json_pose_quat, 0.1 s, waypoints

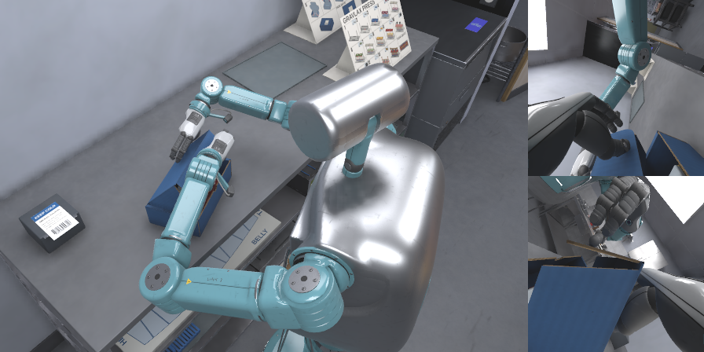R 572 -154 137, 28 52 -81, -20 85 48, 24, tips 15 27 125, 21 66 125, 5 67 125. L 453 -188 176, 40 -50 -76, 14 86 -49, 24, tips 15 -27 124, 21 -66 125, 4 -66 125. Base. Camera 14 615 1040, 24 -64 -73, -93 -37 2
{"right": {"position": [0.572, -0.154, 0.137], "rotation": [0.166, -0.060, 0.948, 0.264], "gripper": 0.024, "thumb": [0.015, 0.027, 0.125], "index": [0.021, 0.066, 0.125], "middle": [0.005, 0.067, 0.125]}, "left": {"position": [0.453, -0.188, 0.176], "rotation": [0.218, 0.011, 0.939, -0.266], "gripper": 0.024, "thumb": [0.015, -0.027, 0.124], "index": [0.021, -0.066, 0.125], "middle": [0.004, -0.066, 0.125]}, "base": [0.000, 0.000, 0.000]}

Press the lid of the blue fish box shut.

{"right": {"position": [0.565, -0.155, 0.130], "rotation": [0.237, -0.079, 0.932, 0.262], "gripper": 0.023, "thumb": [0.015, 0.029, 0.124]}, "left": {"position": [0.458, -0.187, 0.141], "rotation": [0.304, 0.037, 0.917, -0.257], "gripper": 0.027, "thumb": [0.015, -0.024, 0.125], "index": [0.021, -0.065, 0.125]}, "base": [0.000, 0.000, -0.001]}
